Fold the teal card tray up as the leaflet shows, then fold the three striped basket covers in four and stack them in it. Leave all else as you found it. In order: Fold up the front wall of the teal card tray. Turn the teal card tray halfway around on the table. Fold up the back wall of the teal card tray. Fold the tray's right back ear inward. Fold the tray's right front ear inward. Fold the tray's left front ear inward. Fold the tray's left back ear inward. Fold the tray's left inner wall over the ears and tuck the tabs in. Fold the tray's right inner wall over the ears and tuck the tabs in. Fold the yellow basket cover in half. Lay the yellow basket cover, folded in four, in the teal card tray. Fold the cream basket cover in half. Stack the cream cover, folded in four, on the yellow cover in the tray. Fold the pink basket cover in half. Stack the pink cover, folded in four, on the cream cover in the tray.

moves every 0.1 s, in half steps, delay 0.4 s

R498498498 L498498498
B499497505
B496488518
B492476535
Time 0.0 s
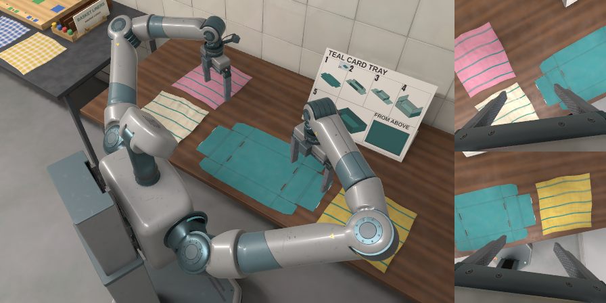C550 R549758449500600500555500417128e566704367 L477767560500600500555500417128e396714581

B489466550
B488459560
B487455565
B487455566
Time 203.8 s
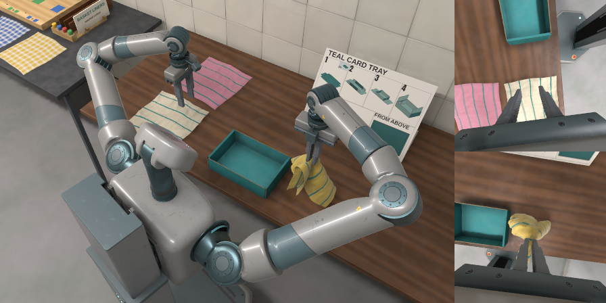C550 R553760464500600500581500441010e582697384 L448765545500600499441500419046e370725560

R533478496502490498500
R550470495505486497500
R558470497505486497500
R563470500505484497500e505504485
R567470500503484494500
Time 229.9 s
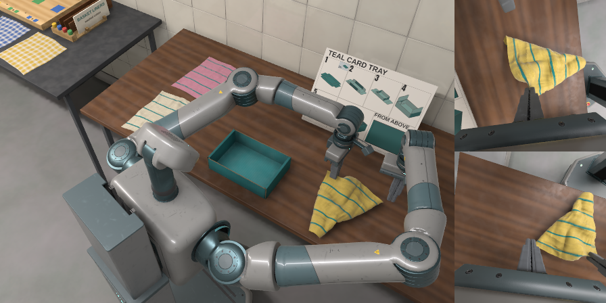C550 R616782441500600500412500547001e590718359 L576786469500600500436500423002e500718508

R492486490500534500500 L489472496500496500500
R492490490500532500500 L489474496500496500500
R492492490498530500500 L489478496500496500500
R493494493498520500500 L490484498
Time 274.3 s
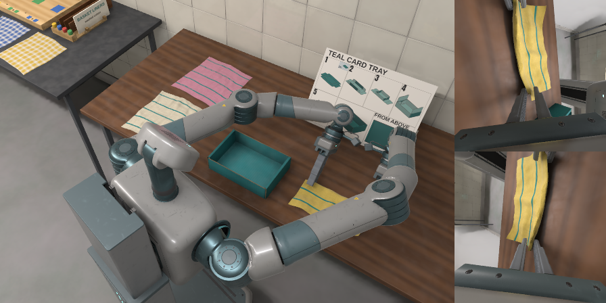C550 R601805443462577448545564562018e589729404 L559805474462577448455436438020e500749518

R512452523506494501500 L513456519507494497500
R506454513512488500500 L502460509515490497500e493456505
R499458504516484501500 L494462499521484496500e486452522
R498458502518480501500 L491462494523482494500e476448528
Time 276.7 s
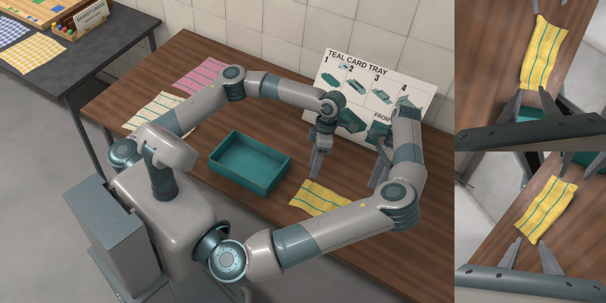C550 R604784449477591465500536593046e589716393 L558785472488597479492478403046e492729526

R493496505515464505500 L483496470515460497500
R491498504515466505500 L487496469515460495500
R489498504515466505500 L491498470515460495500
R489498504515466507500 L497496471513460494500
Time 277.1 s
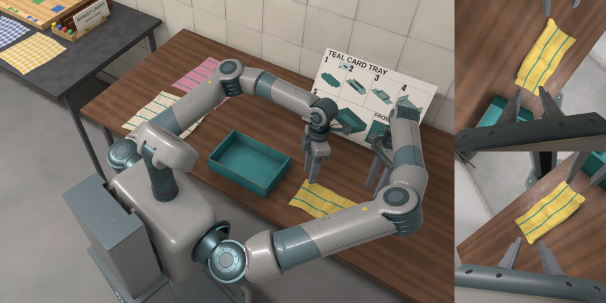C550 R604784449480593469481528594046e589716389 L555784467494599486512486402046e490724527

R487498504515466507500 L501498474513462496500
R480500508513466505500 L511500474511464494500
R472504509512468502500 L518502471512464492500
R459510515512468500500 L527508462510466492500e524484446
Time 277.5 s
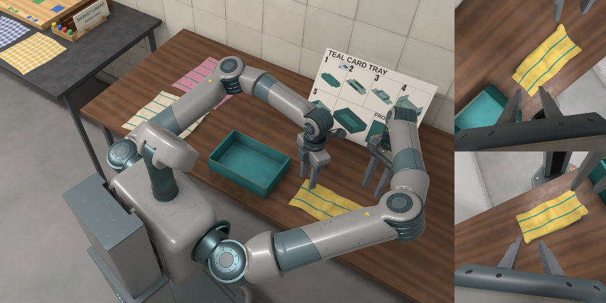C550 R603783450483595473460518590046e590716386 L553784462499600494535495407046e491718523

R446516518512470500500 L537514456508468489500
R437520523512472500500 L544520449508470489500
R430522526512474500500 L549522446508470489500
R430522528510474502500e500504510 L551524446508472489500
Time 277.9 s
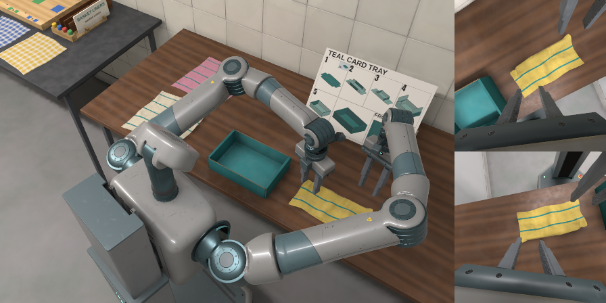C550 R600784451485596478440508579046e591717383 L554784456503600503558501419046e494714516

R432520524508476501500 L548522450506474491500
R452512517506482501500 L533514465503482493500
R472506509 L515506483
hold
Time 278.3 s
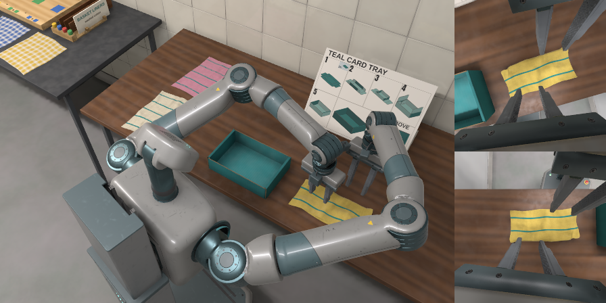C550 R590787455489598483427503568046e591719382 L562787448507599510573501431046e500712504

L498498500500500498500
L498498500
R498500500500502500508 L498500500500500500508
R496518501 L497520504500500500500
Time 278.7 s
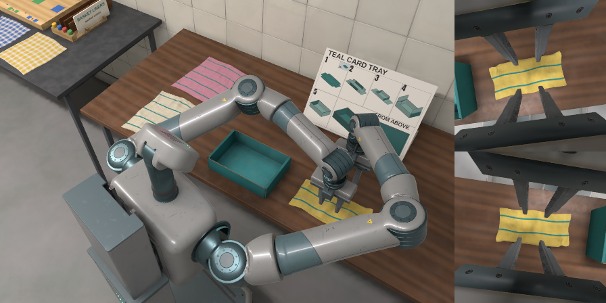C550 R581790458490598486419500559046e591719383 L569791441510599514581500441046e505714494

R491542502 L494542509502500498500
R487560504498500502500 L493560515e506526511
R487566504 L495564515
R489558502 L496556511500500498500
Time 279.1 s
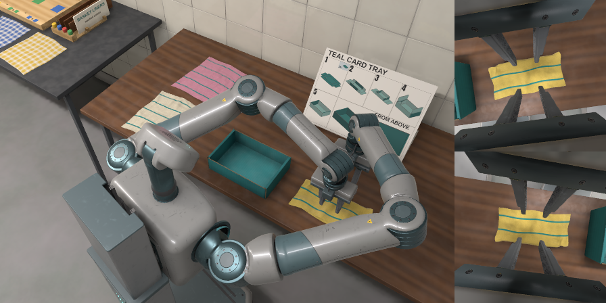C550 R581791458490598486419500559046e591719383 L569791441510598514581500441046e505714494

R494548501 L497546506
R496534499 L496534501
R496526499 L496526499
R498518500 L496520499
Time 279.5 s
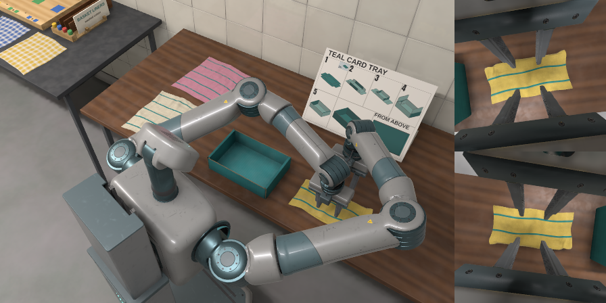C550 R580798459489598485420500559054e592723385 L569798443511598515581500441054e506718496

R498512502 L498514500
R498506502
L498502500
hold
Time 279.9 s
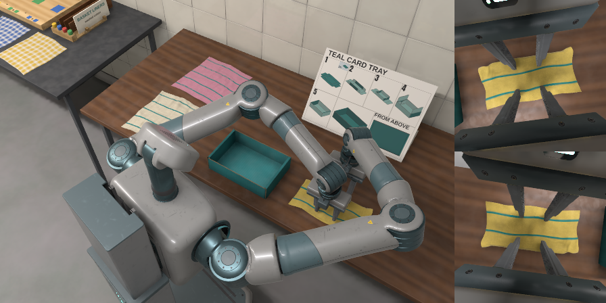C550 R579807459489598485419500559054e593727385 L568807444511598515581500441054e506721496

hold
R498500500500500500490 L498502500500500500493
R498500500500500500490
hold
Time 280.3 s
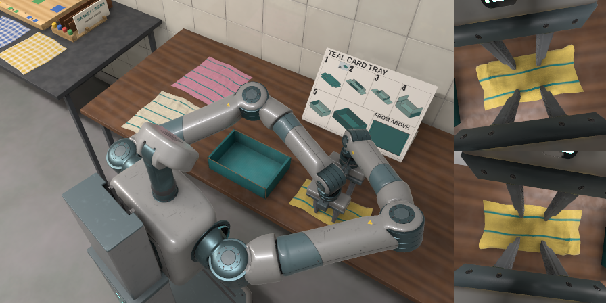C550 R579809459489598485419500559054e593728386 L568808444511598515581500441054e507723496

hold
R498500500500500500495 L498502502500500500493
hold
hold
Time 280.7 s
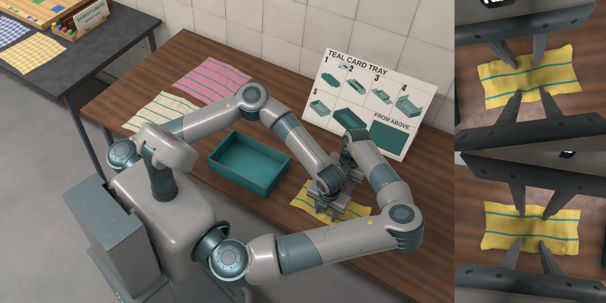C550 R579809459489598485419500559045e593728386 L568808444511598515581500441047e507723496

hold
hold
hold
hold
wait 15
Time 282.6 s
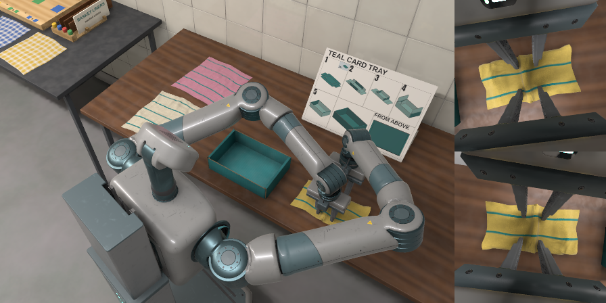C550 R579809459489598485419500559040e593728386 L568808444511598515581500441040e507723496

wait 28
R498500500500500500493 L498502500500500500490
L498502500500500500490
hold
hold
R498500500500500500493 L498502502500500498495
hold
hold
hold
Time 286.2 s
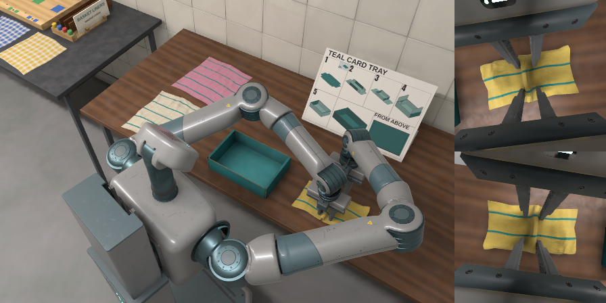C550 R579809459489598485419500559033e593728386 L568808444511598515581500441031e507723496

R498500500500500500490 L498502502500500500490
R498500500500500500490 L498502500500500500490
R498502500500500500503 L498502500500500500503
hold
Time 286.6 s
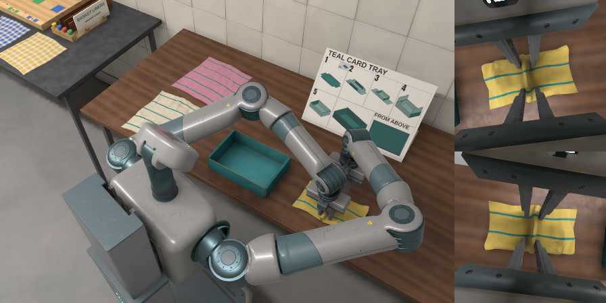C550 R579809459489598485419500559026e593728386 L568808444512598515581499441026e507723496

R496500499500500500494 L498502502500500500493
hold
R498502500500500500497
L498502500500500500497
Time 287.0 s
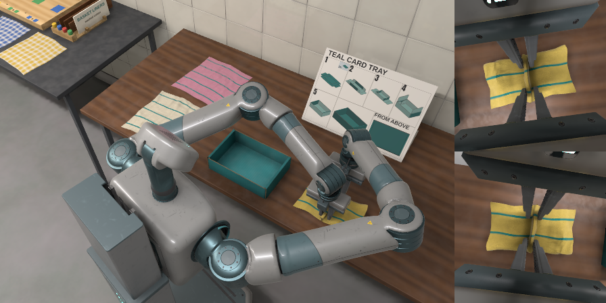C550 R579809459489598485419500559016e593728385 L568808444512598515581500441019e507723496

hold
hold
R498502502500500500488 L498502500500500500489
hold
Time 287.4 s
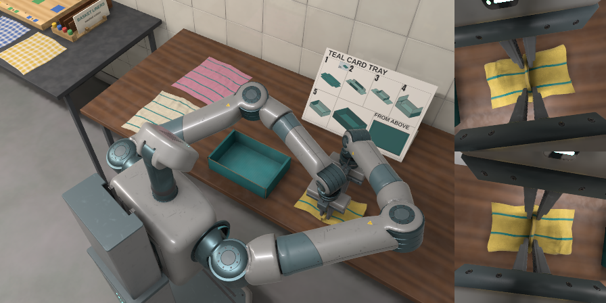C550 R579809459489598485419500559012e593728385 L568808444511598515581500441013e507723496

R498502502
hold
hold
R498498500500500500500 L498498500
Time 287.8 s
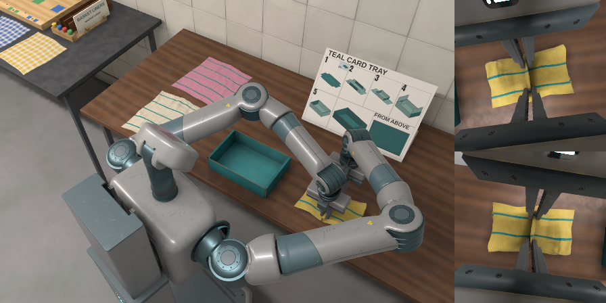C550 R579809459489598485419500559003e593728385 L568808444511598515581500441009e507723496

R498494502 L498494500
R498486502 L496486497
R498476502 L494478497
R500466502 L493468495
R500460502 L493462495
R499456504 L493456495
R499456504 L493456495e493472493
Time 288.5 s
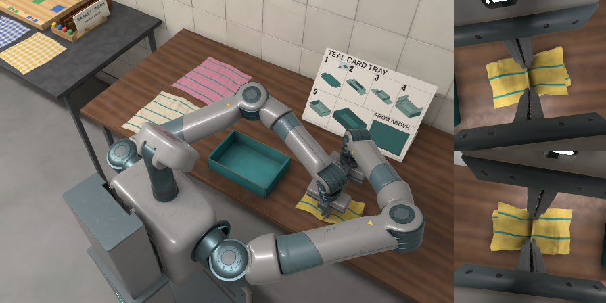C550 R579808459489598485419500559003e593728386 L569808444511598515581500441003e507722496

R499466504 L493468495e495480493
Le499492496
L495494495
hold
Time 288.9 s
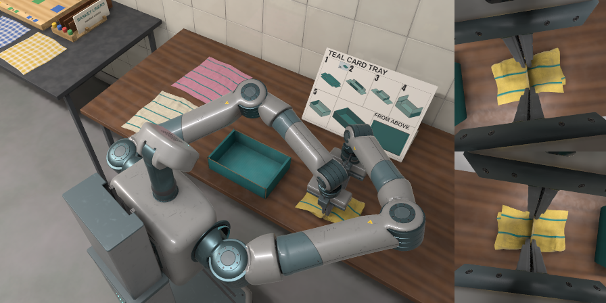C550 R579802459489598484419500559003e592725385 L568802444512598516581500441003e506719496

hold
R500478502 L495480495
R500460502 L495460495
R499444504e492470500 L494444497
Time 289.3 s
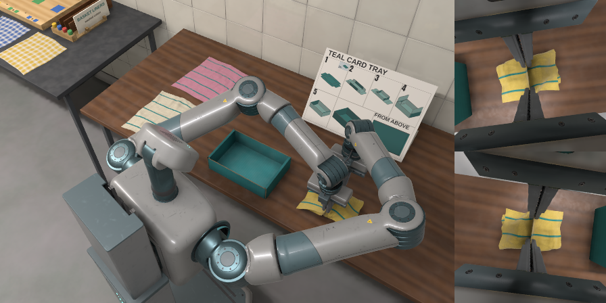C550 R579798459488598484419500559003e592723385 L568798444512598516581500441003e505716496

R497438504 L493440497
R495436503 L494438499
R495436503 L494438501
R493434505 L491436502
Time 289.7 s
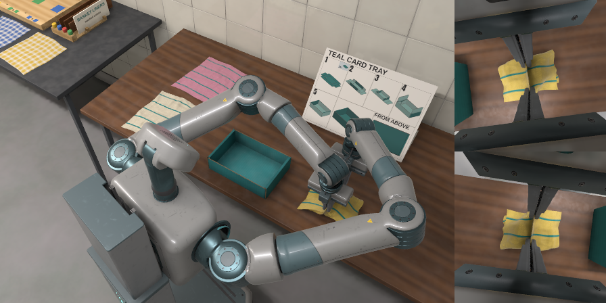C550 R579796459488598484419500559003e592722385 L568796444512598516581500441003e505715496

R489432506 L487434506
R479430512 L480430510
R472428517 L471428515e475458514
R461428525 L461428523
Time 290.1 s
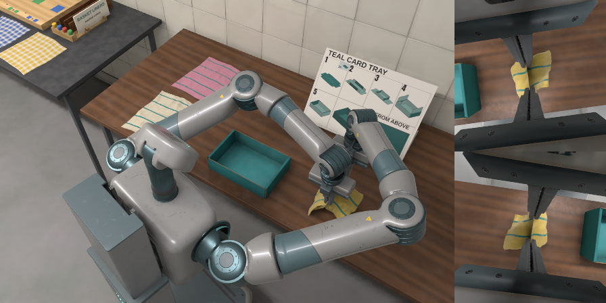C550 R579787459489598484419500559003e590717384 L568787444512598516581500441003e503710495

R454430530 L452430528
R447436535 L445438531
R444446538 L443448534
R442460538e477468545 L440462536
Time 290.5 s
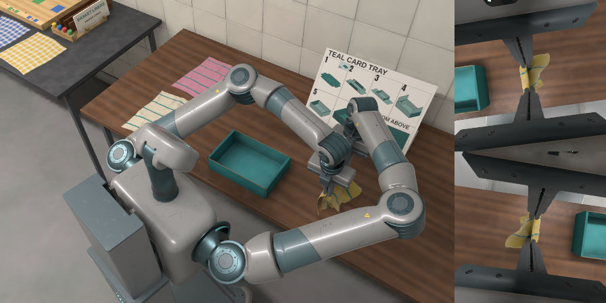C550 R576774460489598485419500559003e588711386 L565774445511598515581500441003e499704497

R442470540 L440474536
R437480541 L436480539
R435484545 L433486540
R430488546 L431490544
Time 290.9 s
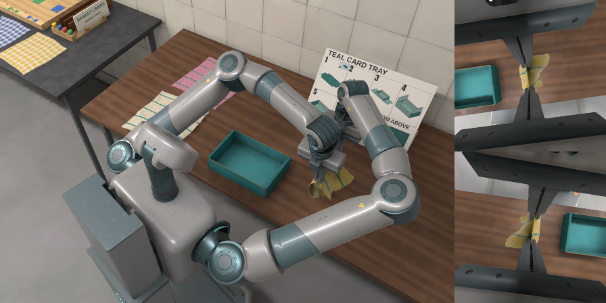C550 R568764466489598485419500559003e584705392 L557763450512598515581499441003e493696504

R430488548 L429492544
R430492548 L429494544e451492554
R432494546 L431494542e450492552
R437498545 L435498543
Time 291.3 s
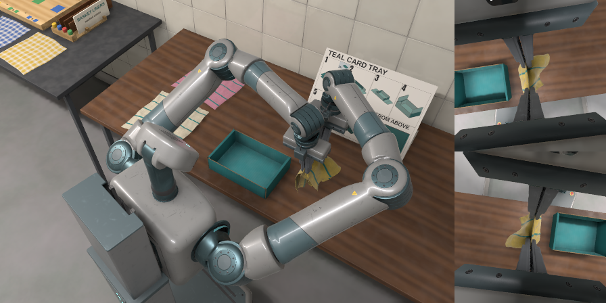C550 R558760472489598484419500559003e581700400 L547759457512598515581499441003e485693513

R439498544 L437500541
R441502542 L442502538
R444502540 L444504536
R446504539 L447504535
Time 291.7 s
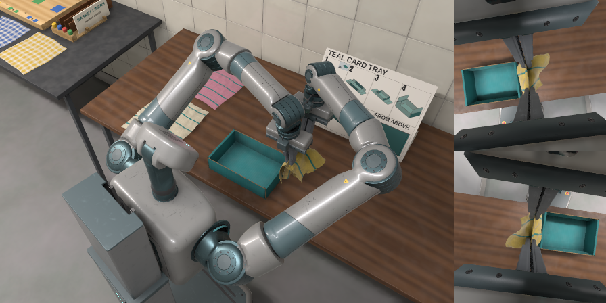C550 R548759479489598484419500559003e576698409 L537759464512598515581499441003e477691522

R450504538e471496545 L449506533
R453506534 L451506532
R458506531 L456508528
R472504521 L470506519
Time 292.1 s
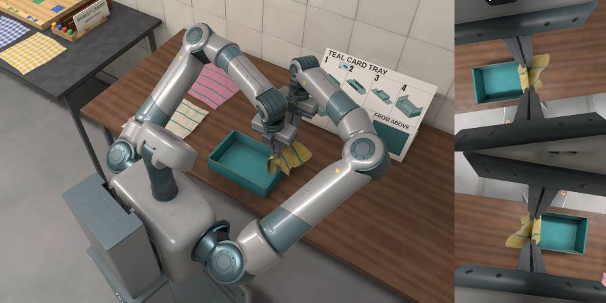C550 R538759486489598484419500559003e571697417 L526759471512598515581499441003e468691530

hold
hold
R500498500
hold
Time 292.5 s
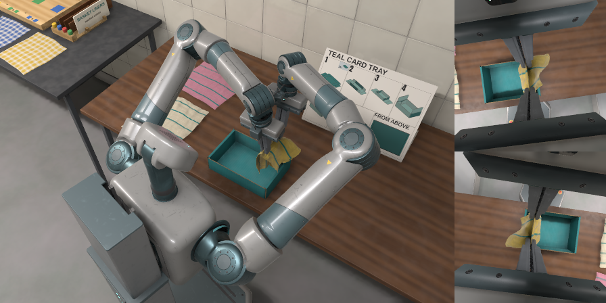C550 R528760493489598484419500559003e567696424 L517760478512598515581499441003e461692537

hold
hold
hold
hold
